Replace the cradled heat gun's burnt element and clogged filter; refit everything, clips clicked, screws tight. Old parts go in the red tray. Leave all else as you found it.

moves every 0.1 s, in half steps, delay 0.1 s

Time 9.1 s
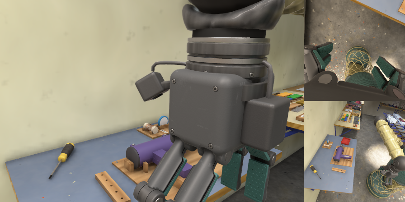C514 R514540296500600499574500567112e597475383

hold
B503500504
B510500516
B520501532
R494502500 B529501547
B536502557
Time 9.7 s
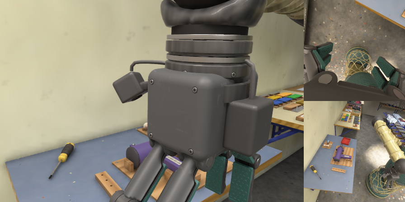C514 R505540291500600499568500573112e580475385

R499500498 B542502566
B545503570
R497502499 B544503570
B542503566
B537502557
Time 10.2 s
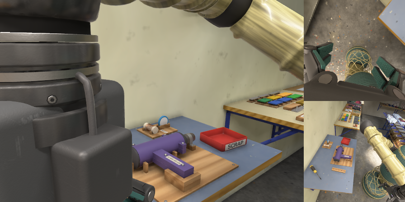C514 R480540272501600500548500588112e529475382

B530501545
B520501531
R504498501 B510501517
R504498501
R503498503
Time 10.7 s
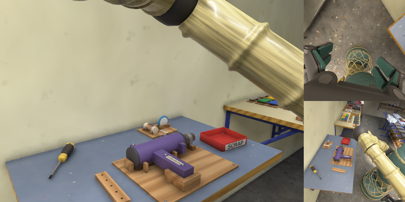C514 R472540263501600500539500592112e510475378

hold
hold
hold
hold
hold
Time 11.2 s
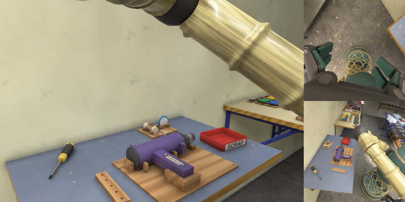C514 R472540264501600500539500592112e510475378

hold
R500498500
R500488500e500488500
R500474500e500474500
R501458497e500460500
R502448499e502454499
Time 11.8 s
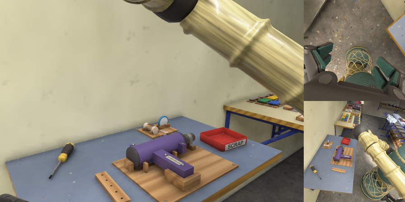C514 R472536264501600500539500592112e510470378

R500446500e502452499
R500452500e500456500
R499458498e500456500
R500458500e500456500
R500458500e500456500
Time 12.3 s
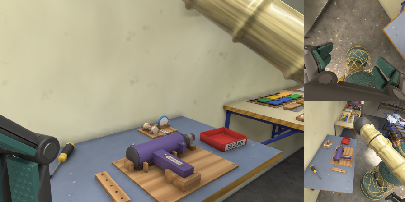C514 R472523264501600500539500592112e510458378

R500462500e498458501
R500472500e496464501
hold
hold
hold
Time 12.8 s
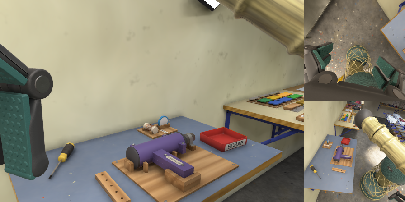C514 R472516264501600500539500592112e510451378

hold
hold
hold
R497500499
R493502498499502503500
R488506496500504506500
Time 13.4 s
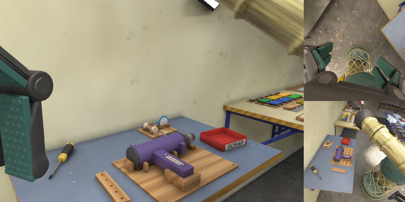C514 R472516264500600499539500592112e510451378

R482510496499506509500e506488494
R475514494498506511500e508484493
R468516494497508516500e510482492
R460518495496510518500e509482490
R453518493495510521500e511480490
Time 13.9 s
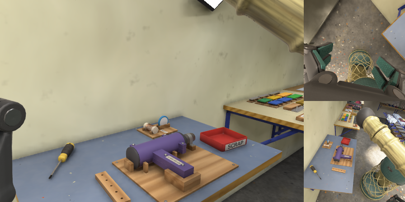C514 R465520263490599498545506589112e512447376

R449518495494510524500e514476486
R446518496494508525500e516472486
R440516498493508528500e518470485
R436516500492508531500e520468484
R435512502491504533500e524466483
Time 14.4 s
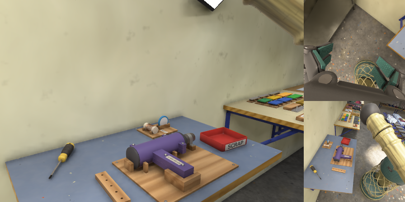C514 R450525262468595494549522584112e516440371

R434508505489502534500e526464482
R436504506488500532500e527462480
R439502509487496530500e528460477
R445500511489492529500e532460476
R452498513489490527500e534460475
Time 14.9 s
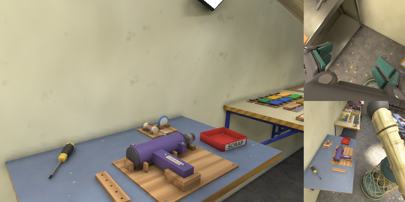C514 R433527263443581485540543581112e522431366

R459496515490486525500e535460473
R468496518490482520500e537460474
R480498522493480515500e539460473
R491500529493478511500e539460473
R503504537495478504500e541460472
